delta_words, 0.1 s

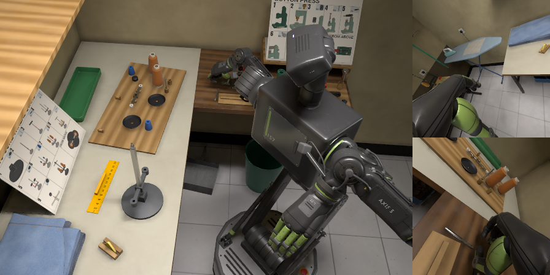R 87 1261 1450, 4 99 14, -97 1 23, 8, tips 17 30 106, 18 64 108, 6 43 75, -10 40 66, -21 39 60. L 222 863 458, 0 100 1, 80 0 60, 96, tips 15 12 123, 21 -106 124, 4 -106 125, -13 -107 122, -28 -104 102. Base. Camera 1311, 2 75 66, 100 -2 0

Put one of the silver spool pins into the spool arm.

R left 1 down 8 near 1 close 1t500500500i500500499m500500500r500500500l500500500 L right 0
